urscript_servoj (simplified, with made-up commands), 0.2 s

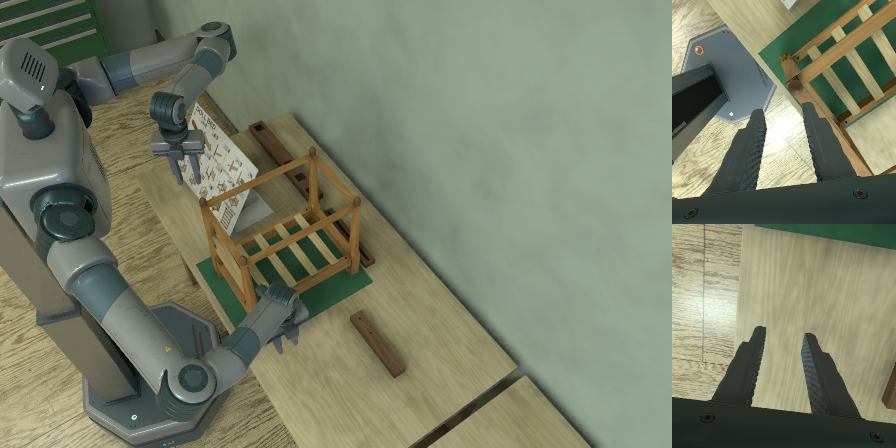R joints 63 65 -90 109 -109 71 -60, 501 -402 970, 0 0 -100, 95 30 0, 38. L joints 92 14 -77 137 -79 98 21, 342 20 1257, 1 1 -100, 98 -22 1, 38. Torso joints 928. Base. Camera 412 -1089 2448, 19 57 -80, 96 -29 2
right: servoj([1.1061, 1.1282, -1.5666, 1.9031, -1.9095, 1.2457, -1.0453])
right: rq_move(180)
left: servoj([1.6090, 0.2510, -1.3470, 2.3932, -1.3829, 1.7136, 0.3662])
left: rq_move(179)
set_torso([0.928])
set_base([0.000, 0.000, 0.0000])

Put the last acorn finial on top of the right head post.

left: servoj([1.6126, 0.2518, -1.3412, 2.3870, -1.3687, 1.7143, 0.3626])
set_base([0.000, 0.000, 0.0001])
